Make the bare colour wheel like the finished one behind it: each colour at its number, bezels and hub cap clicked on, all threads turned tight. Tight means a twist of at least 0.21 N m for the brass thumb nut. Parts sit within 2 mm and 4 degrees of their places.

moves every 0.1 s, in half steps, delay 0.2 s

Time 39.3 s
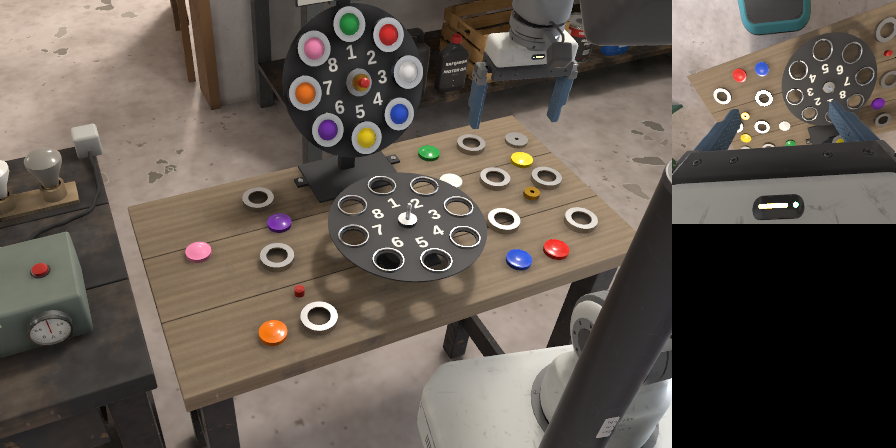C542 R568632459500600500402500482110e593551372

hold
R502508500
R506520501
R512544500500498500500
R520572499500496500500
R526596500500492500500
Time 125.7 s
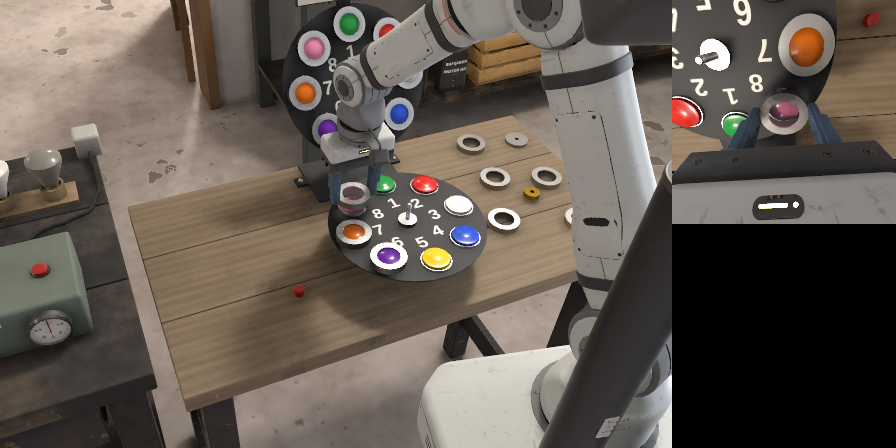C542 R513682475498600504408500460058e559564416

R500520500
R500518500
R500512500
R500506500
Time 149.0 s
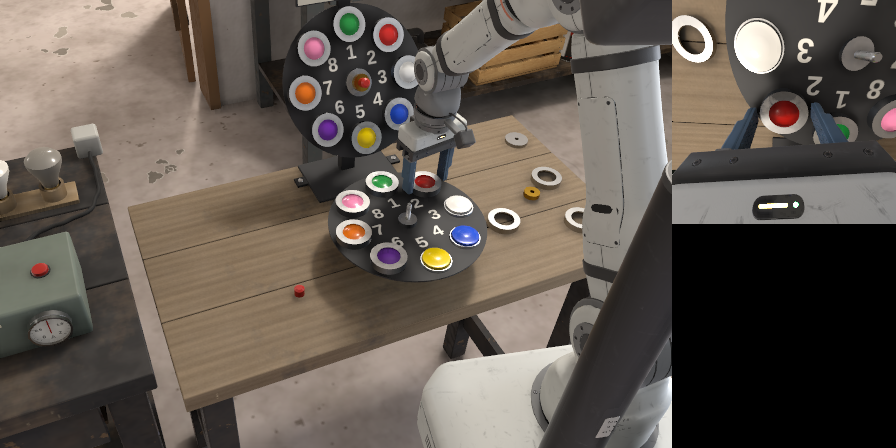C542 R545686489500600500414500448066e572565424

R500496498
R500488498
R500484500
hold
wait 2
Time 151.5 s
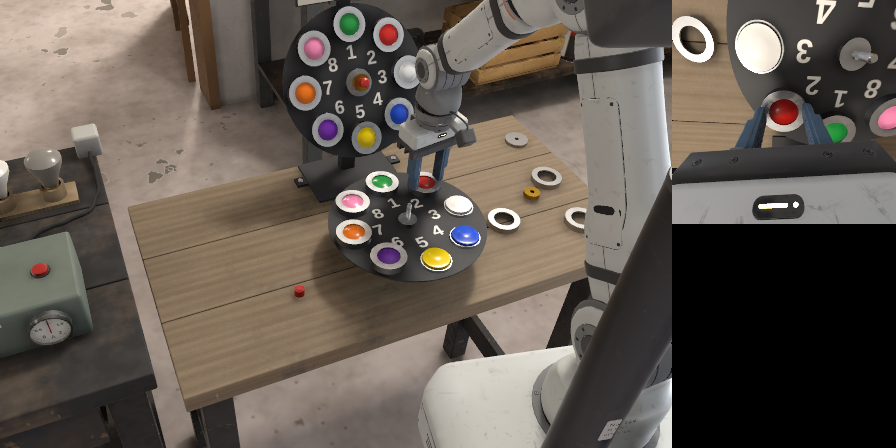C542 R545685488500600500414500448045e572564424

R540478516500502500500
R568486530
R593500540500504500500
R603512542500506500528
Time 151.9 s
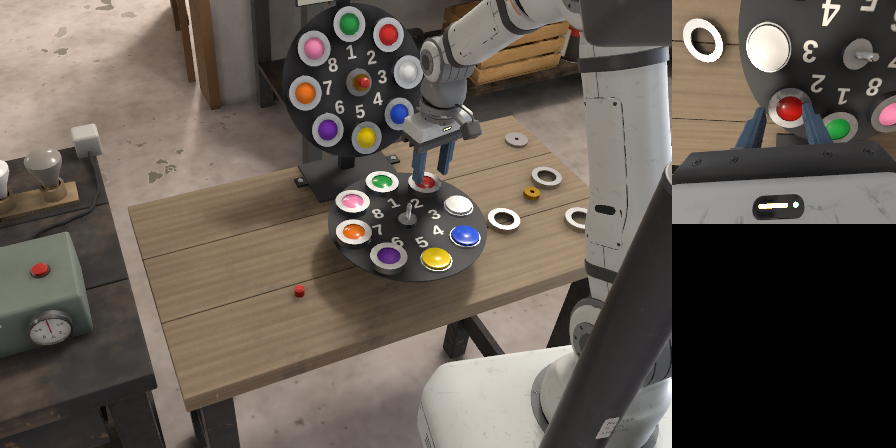C542 R551681491500600500414500449045e576563423

R605524544500508500500
R606528546500508500500
R604532546500506498500
R605534544502506498500
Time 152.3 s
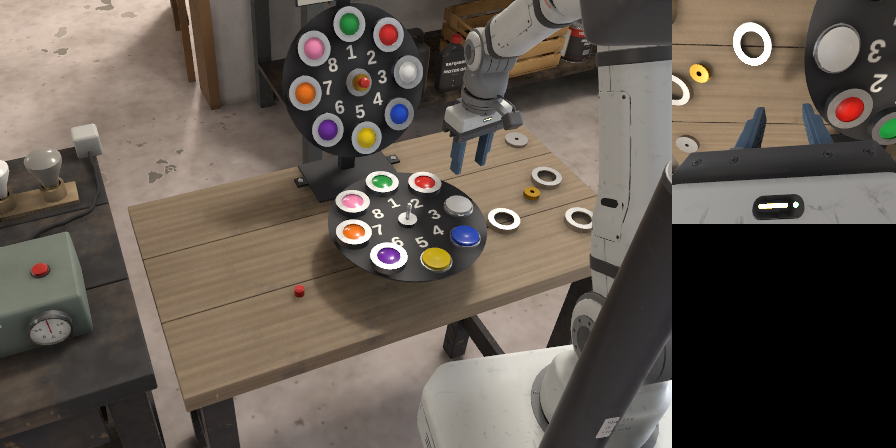C542 R571684499499600499412499453054e584566430

R603536543502508498500
R603536543500508500500
R597536541500506500500
R587536537500506500500
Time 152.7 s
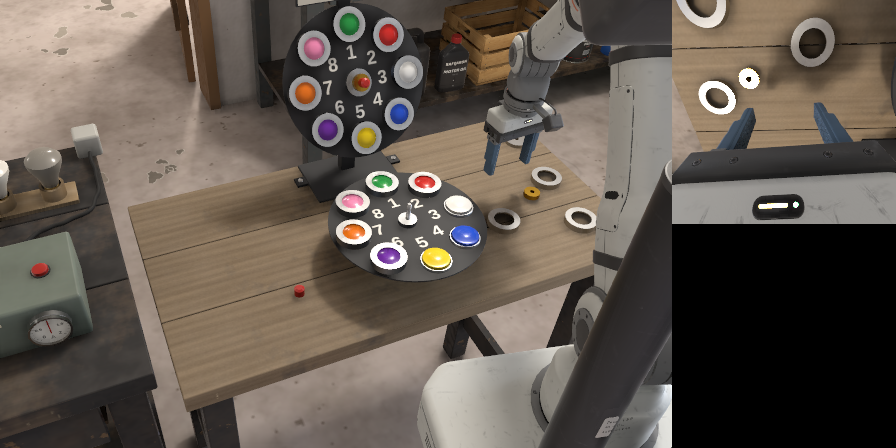C542 R592691508500600500410500457073e592572439

R571532529
R553528522500502498500
R534524515
R519518509
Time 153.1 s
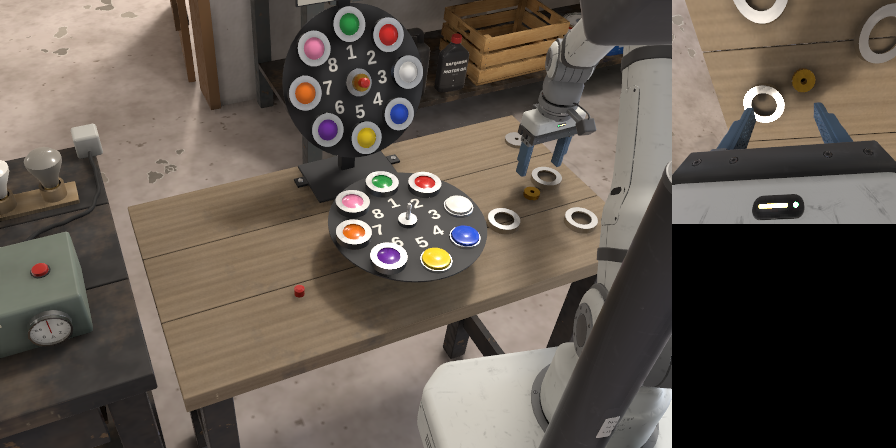C542 R608698515499600499408499460073e600578446

hold
hold
hold
hold
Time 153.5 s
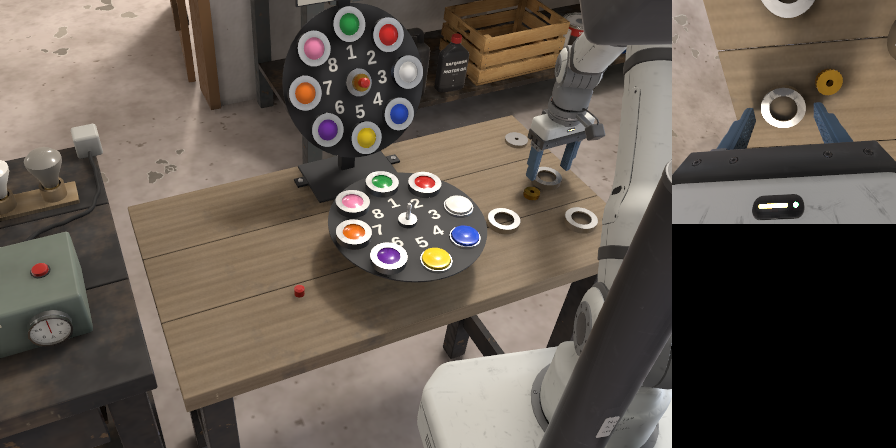C542 R612701517500600500408500460073e601580448

R500500500
R500504500
R502510500
R502516500
R502518500
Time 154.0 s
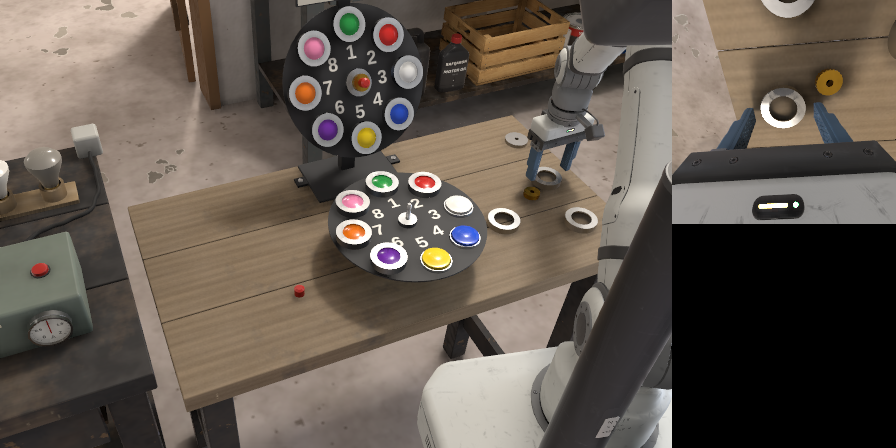C542 R612702517500600500408500460073e601581448

R500516500
R500510500
R500504500
hold
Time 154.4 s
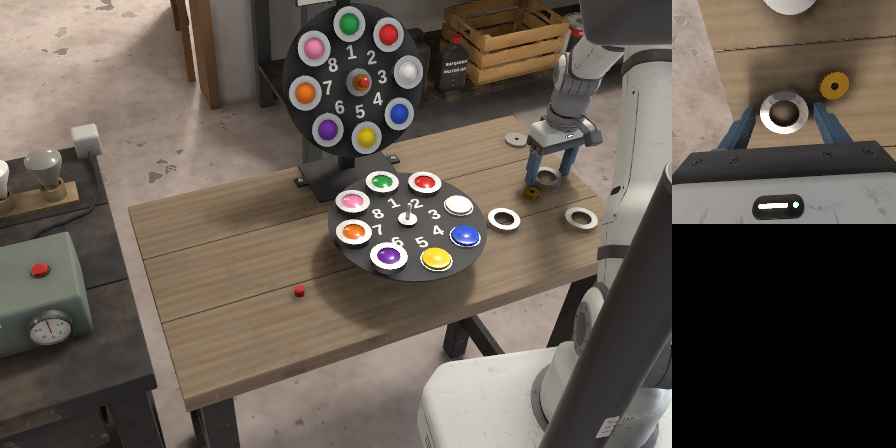C542 R612705517500600500408500460073e602582450

R500500500500500500481
hold
hold
hold
hold
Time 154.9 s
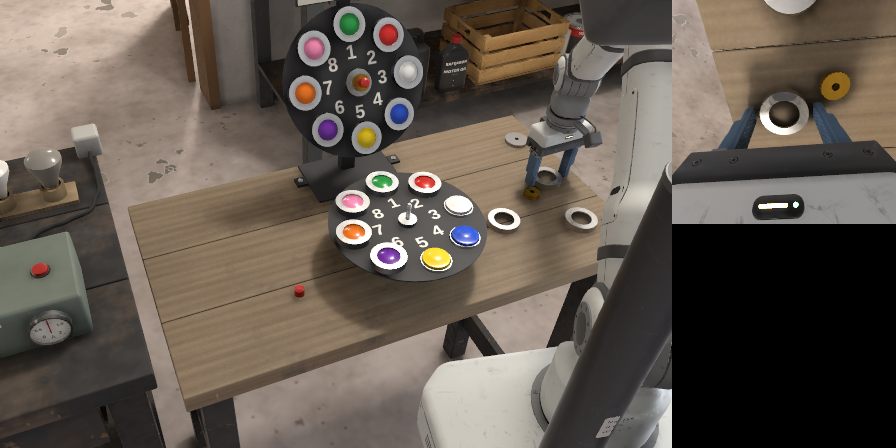C542 R612705517500600500408500460062e602582450

hold
R500498500500500500494
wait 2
R500500498
hold
R500498500
R498486500
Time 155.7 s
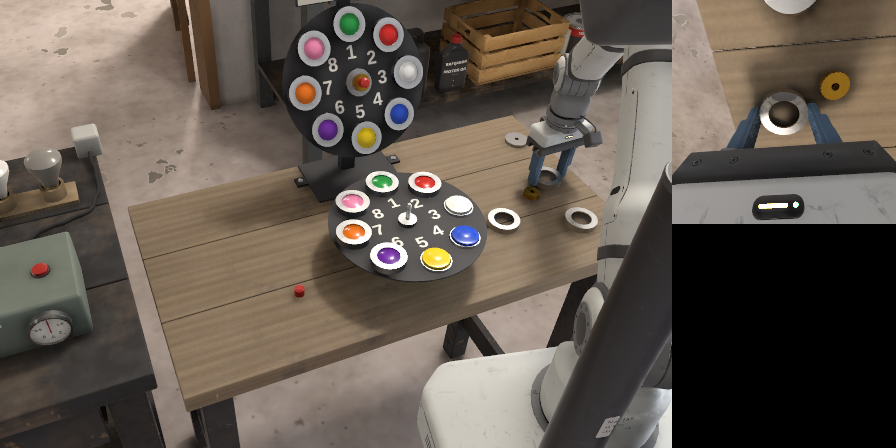C542 R612705517500600500408500460058e602582450

R496470497
R487444490
R475424480
R455416463
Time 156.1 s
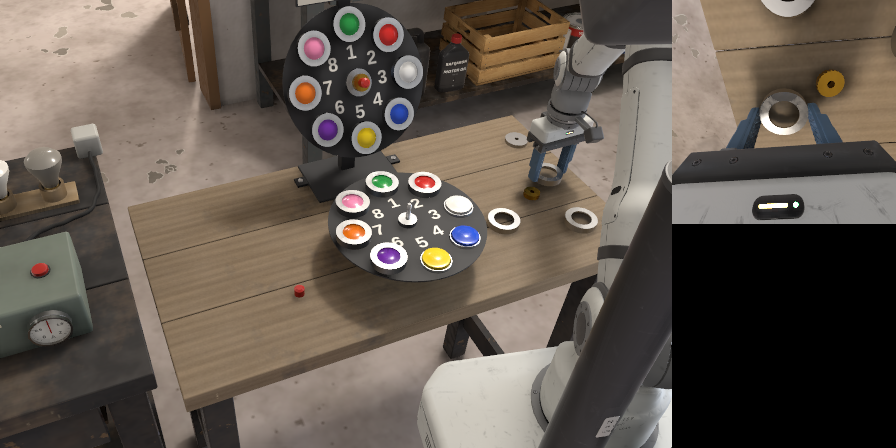C542 R611700516500600500408500460058e601579447

R435424446
R421440436
R411456430
R408474428
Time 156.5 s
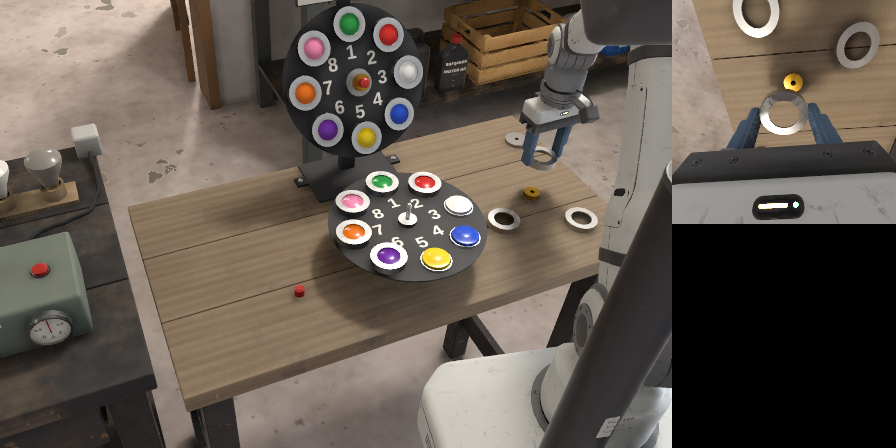C542 R599684507500600500408500460058e594568433

R406484425
R404490423
R406492425
R410494428
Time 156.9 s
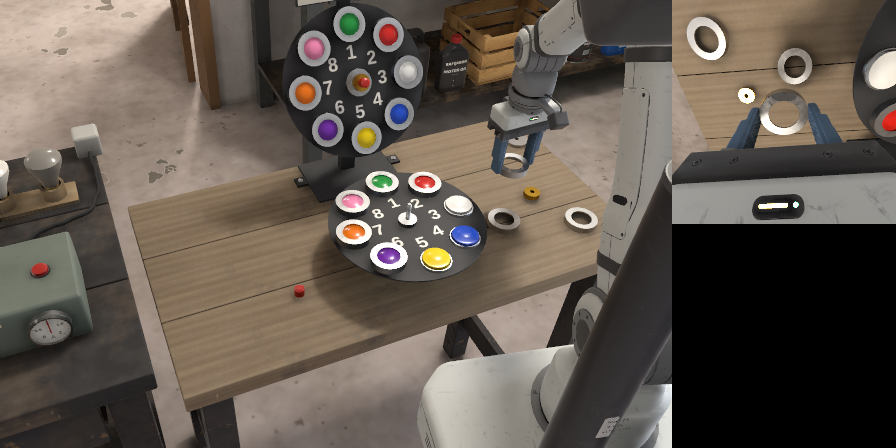C542 R581680492501600500408500460058e587561421

R417498433
R429504445
R446508458
R464510472
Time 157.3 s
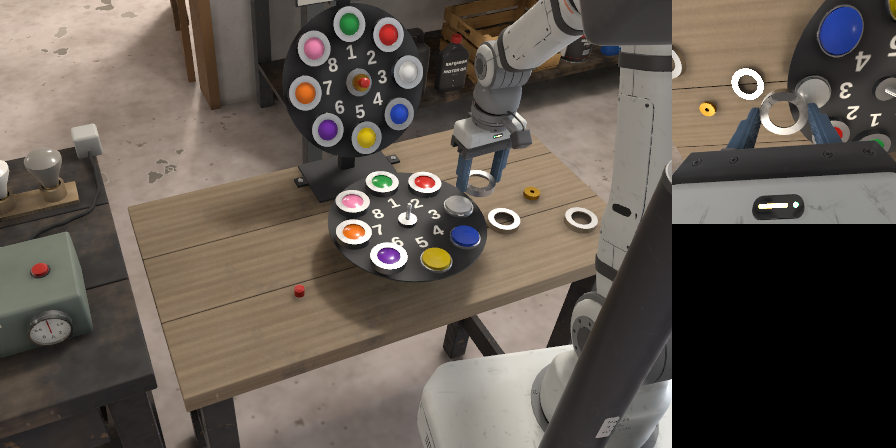C542 R564680479501600500408501460058e581558413

R480510485
R493508493
hold
hold
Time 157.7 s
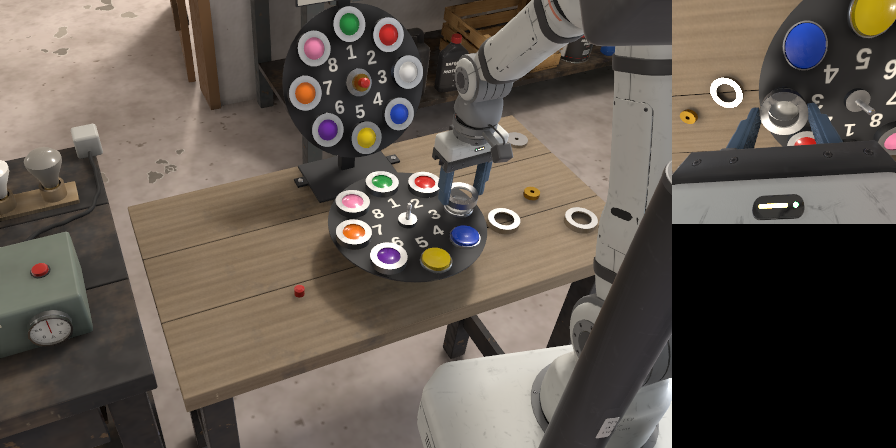C542 R559682475500600500408500460058e580558412

R500498500
hold
R500504502
R500512502
R500516502
R500518500
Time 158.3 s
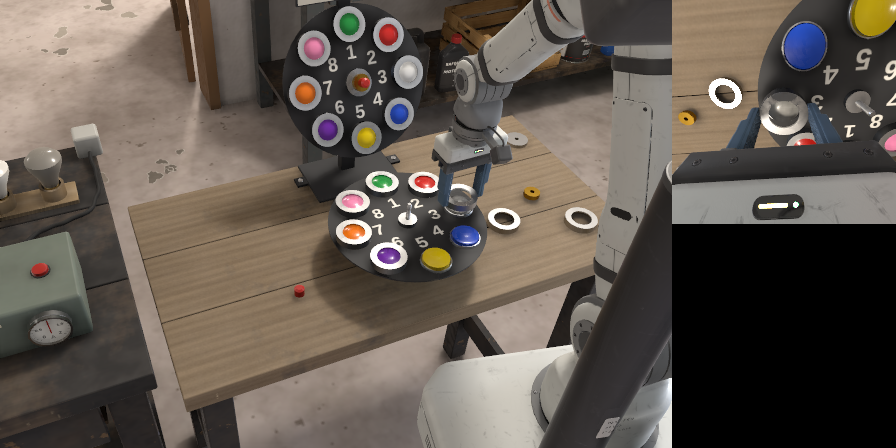C542 R559683475500600500408500460058e579558413

R500514500
R500510500
R500504500
hold
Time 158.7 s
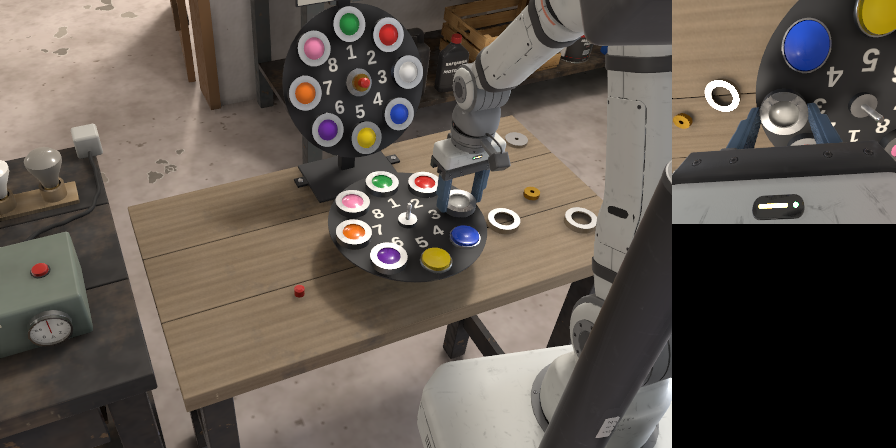C542 R559686475500600499408500460058e579559415

R500500500
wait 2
R500500500502500500510
R500500500502500500507
R500498500500500500500
hold
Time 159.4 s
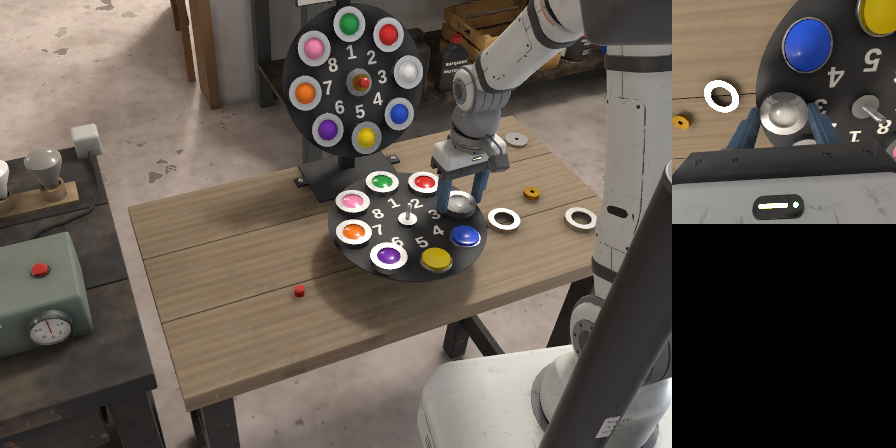C542 R559686475500600500408500460058e579559415

R500500500
hold
R500494500
R500484500
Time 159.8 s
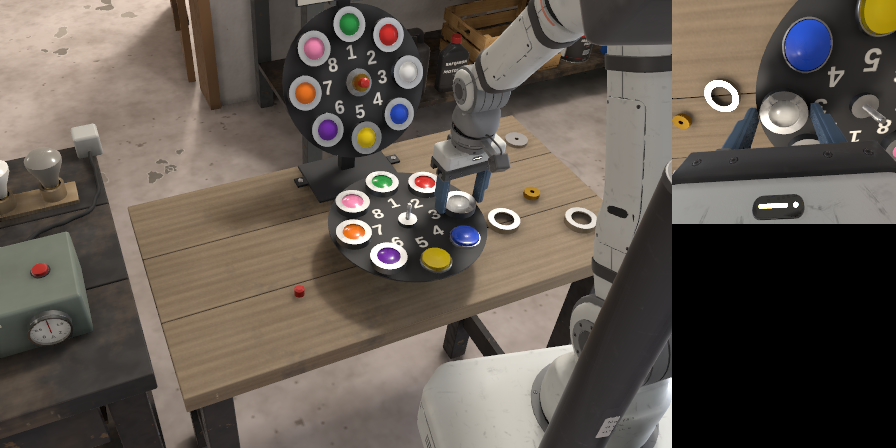C542 R559686475500600500408500460065e579559415

R500482500
hold
R500498500
hold
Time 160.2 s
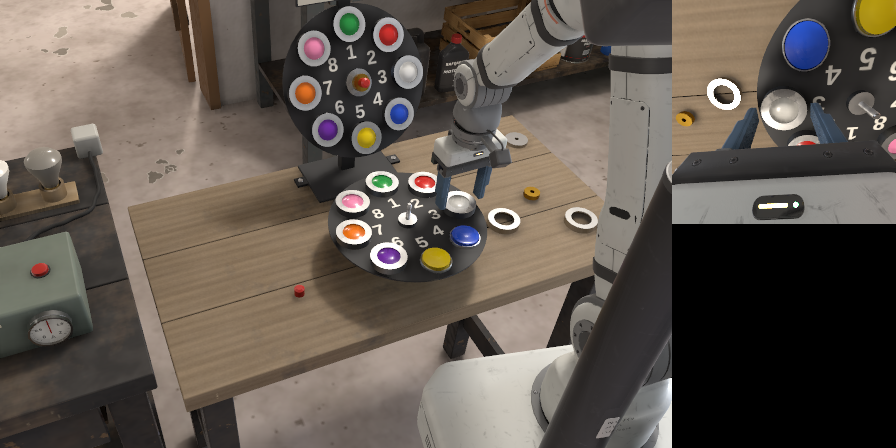C542 R559684475500600500408500460065e579558413

R500498500500500500480
hold
hold
hold
hold
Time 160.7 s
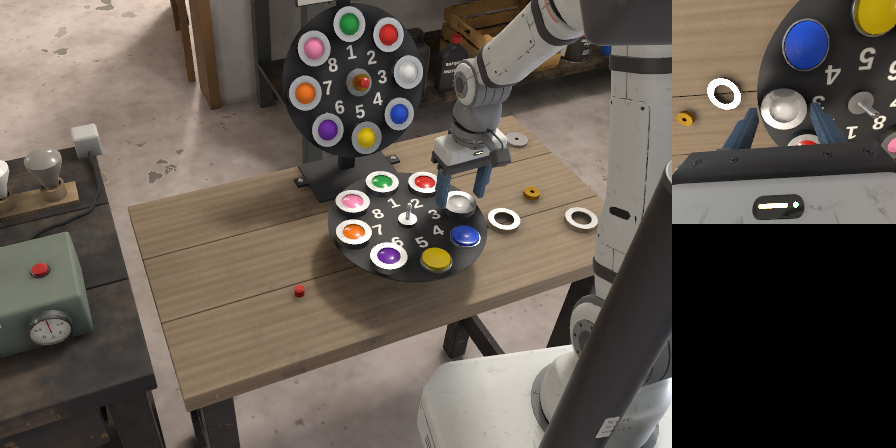C542 R559683475500600500408500460056e579558413

hold
R500504500
R500510500
R500516500
R500518498
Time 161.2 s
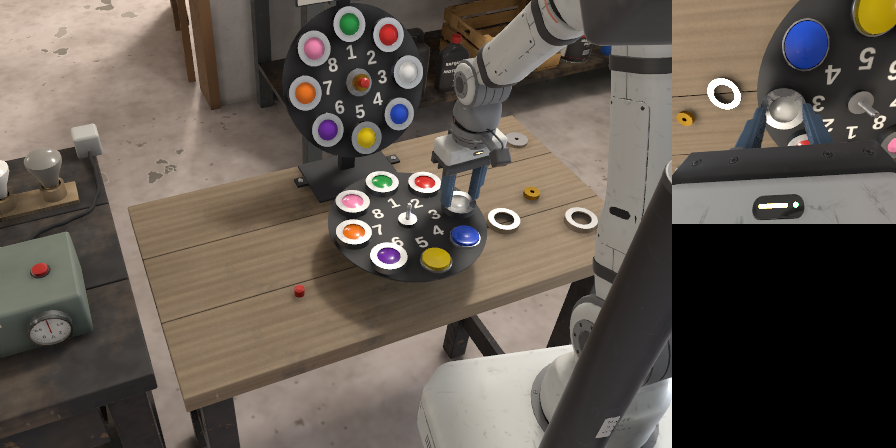C542 R559684475500600500408500460045e579558414

R500524498
R500528498
R500530498
hold
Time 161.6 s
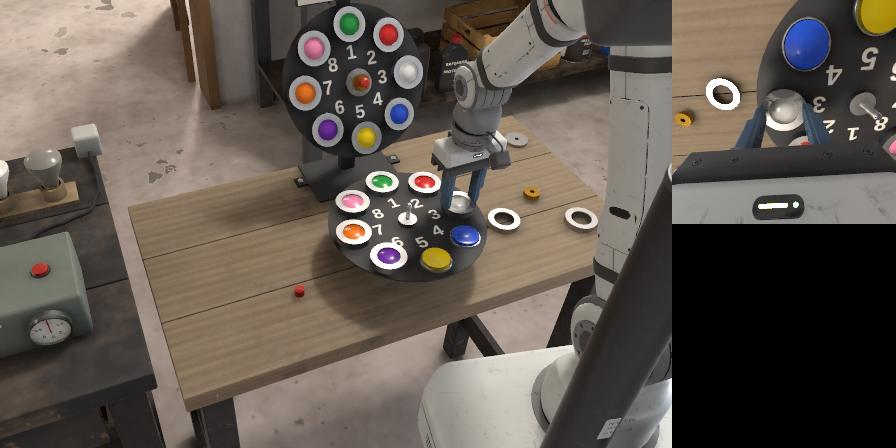C542 R559685475500600501408500460045e579558414

hold
R500512500
R502498500
R508488501
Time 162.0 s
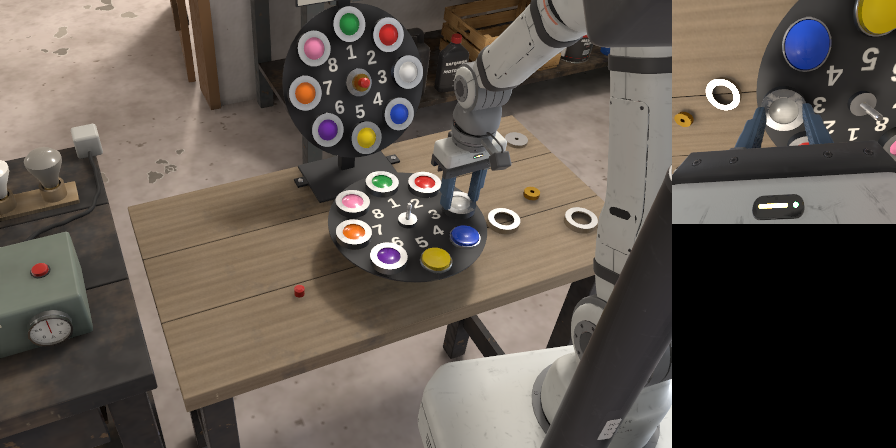C542 R559685475500600500408500460045e579559414

R519480507
R546482517
R575490529
R598502537
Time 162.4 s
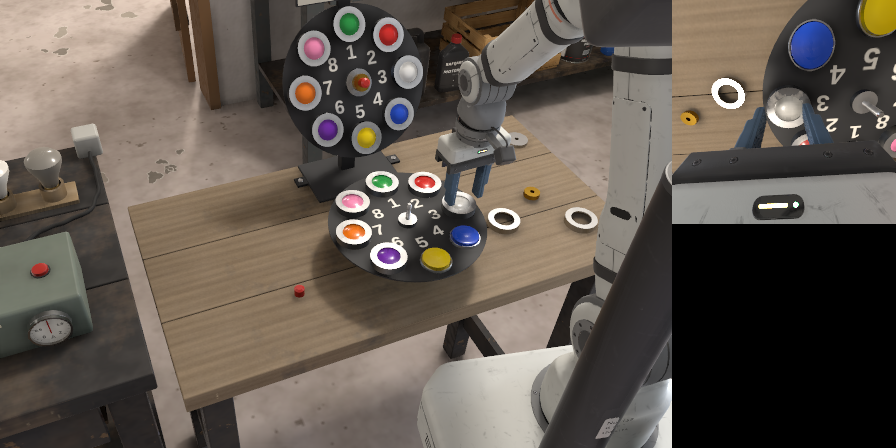C542 R563682477500600500408500460045e581558413

R601516539500500500528
R578546530
R548574517
R519582507
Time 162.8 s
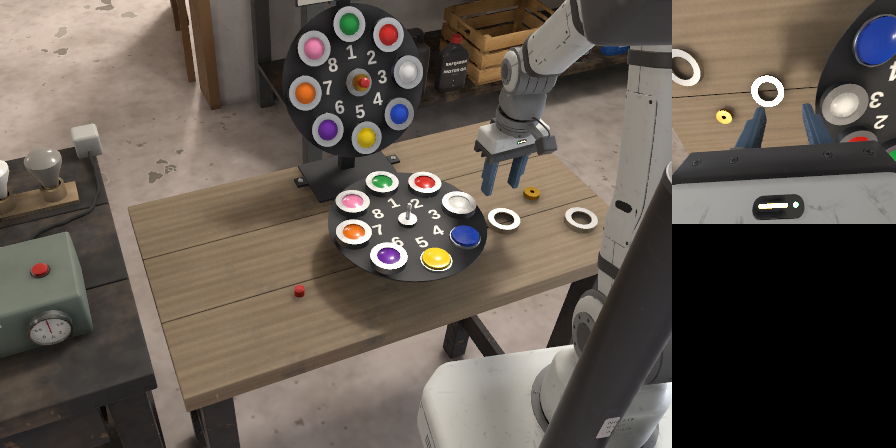C542 R581685484499600500408499460049e587560419

R508568503
R502546500
R500528498
R500514500
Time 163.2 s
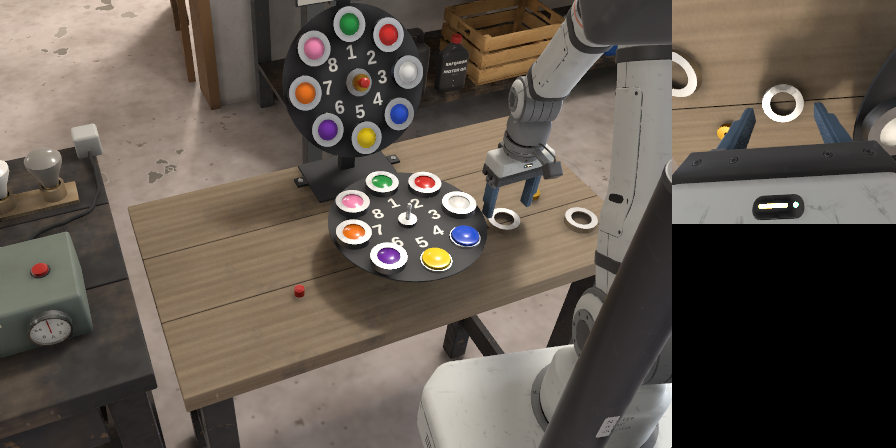C542 R584699485500600500408500460073e588565429

hold
hold
hold
R500506500
R500512500
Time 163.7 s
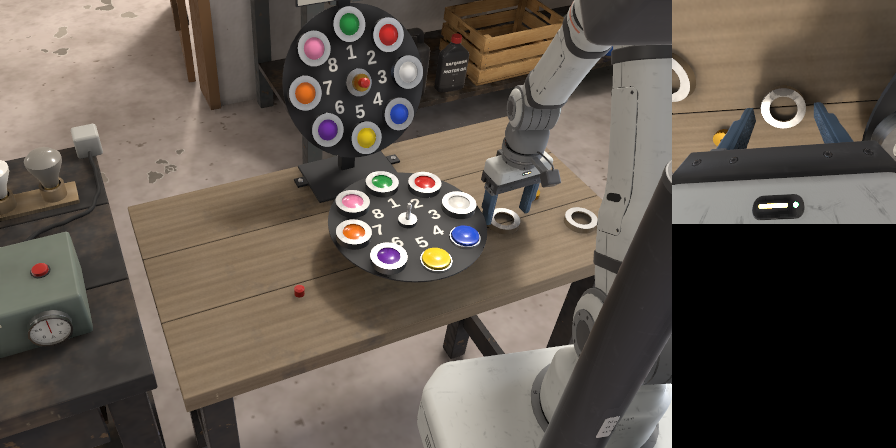C542 R584701485500600500408500460073e587566431

R500516500
R500516500
R500512500
R500508500
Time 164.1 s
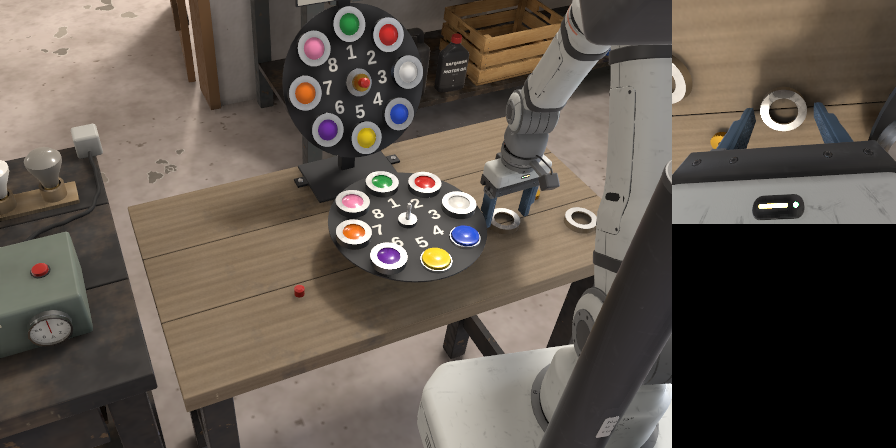C542 R584704485500600500408500460073e587568433

hold
hold
R500498500500500500480
hold
hold
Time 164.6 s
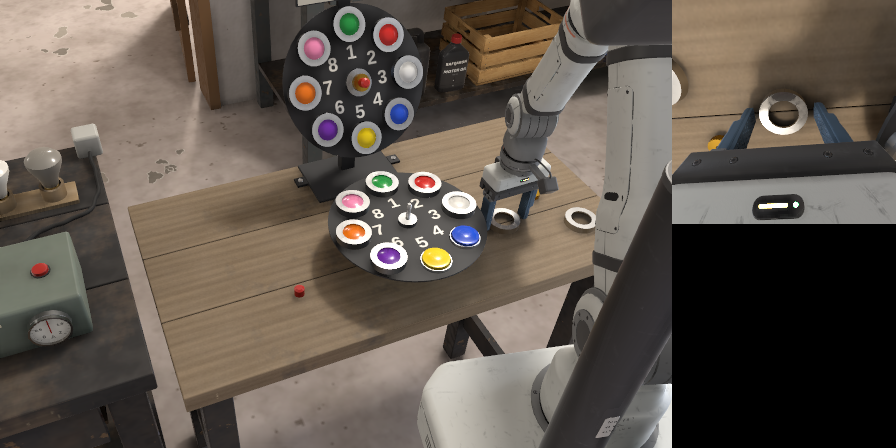C542 R584705485500600500408500460073e587568434

hold
hold
hold
hold
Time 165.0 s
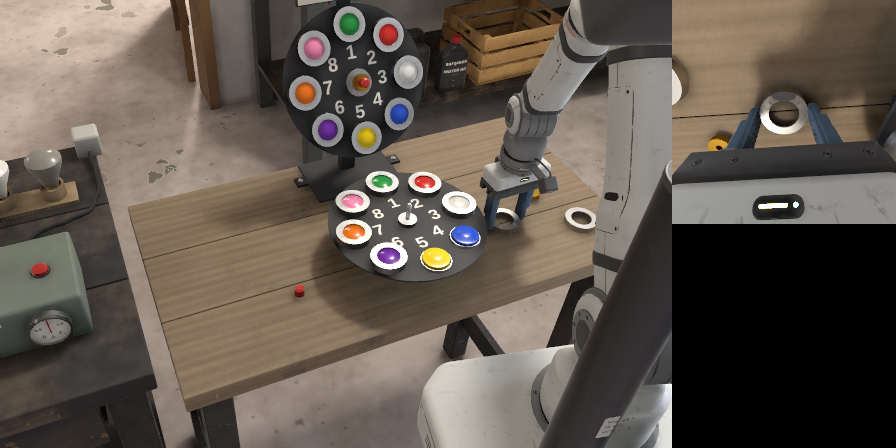C542 R584705485500600500408500460058e587568433

R500500500500500500495
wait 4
R500490500
R500476500
R498452498
R493432491
R485414482
R474408468
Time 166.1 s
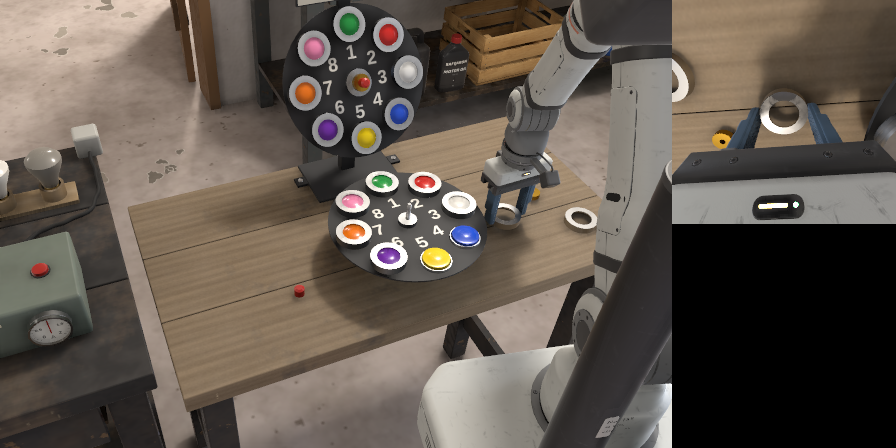C542 R584698485500600500408500460058e588564427

R461418452
R447436438
R436458428
R432478423
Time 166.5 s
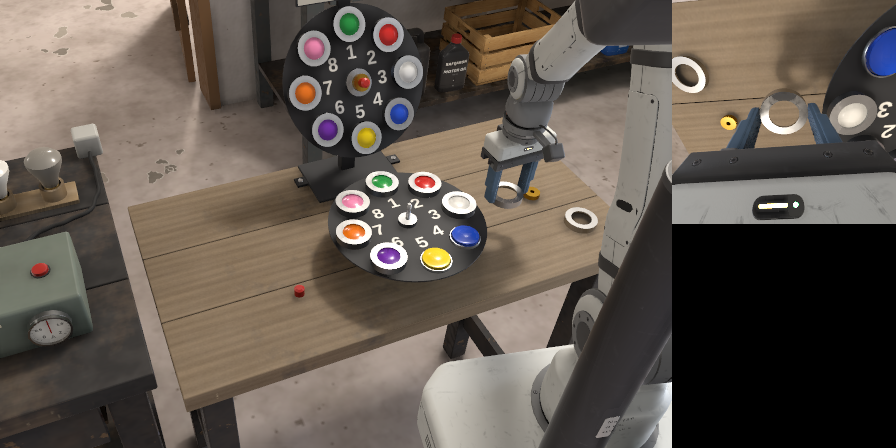C542 R578681477500600500408500460058e586556409

R436494426
R443504433
R455512447
R467518461
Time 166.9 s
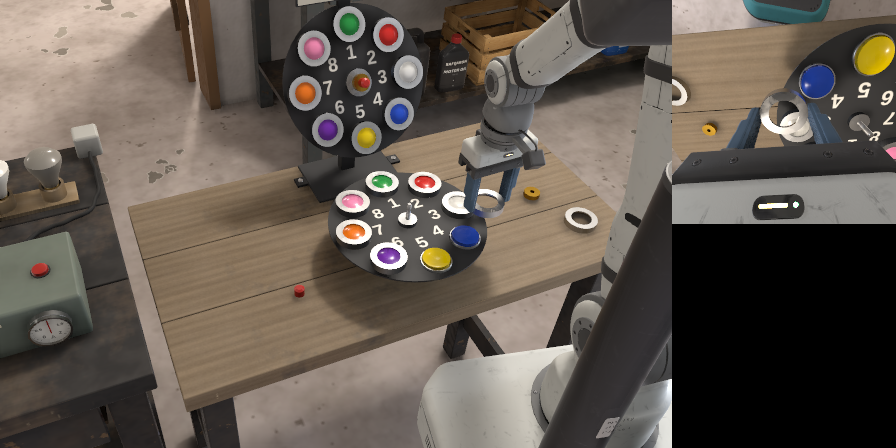C542 R565677463500600500408500460058e584553398

R479520479
R490518488
hold
hold
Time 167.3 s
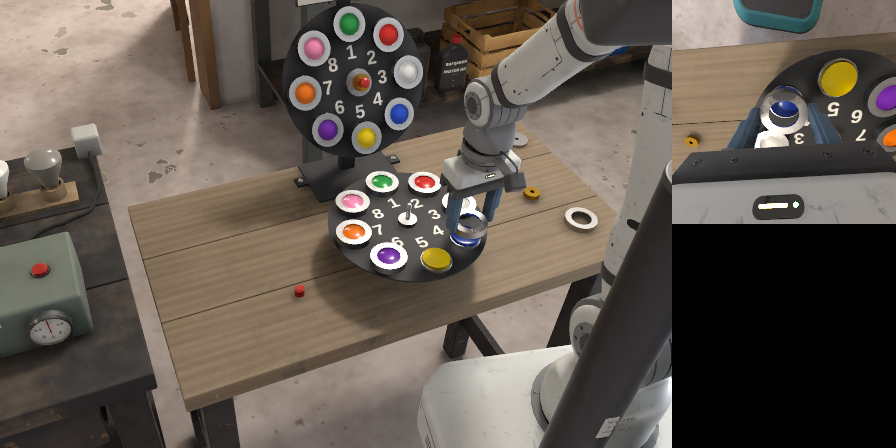C542 R559681456500600500408500460058e583553398

hold
R502508502
R502516502
R502520502
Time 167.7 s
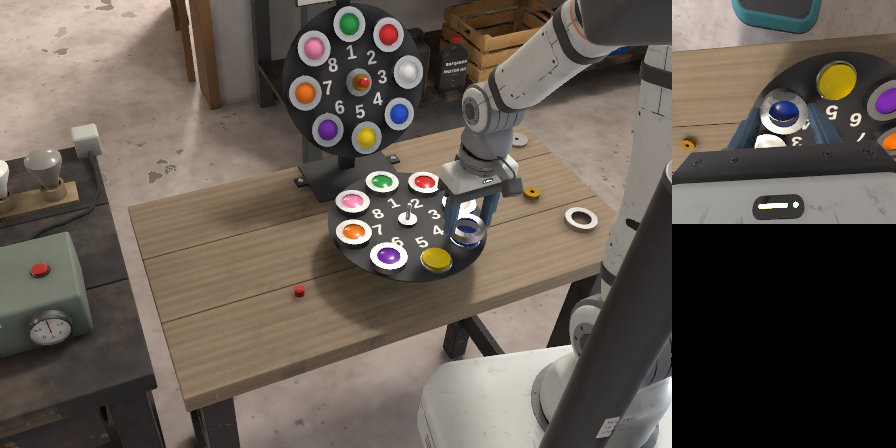C542 R559682456500600500408500460058e583553398

R502516500
R502512500
R500506500
hold
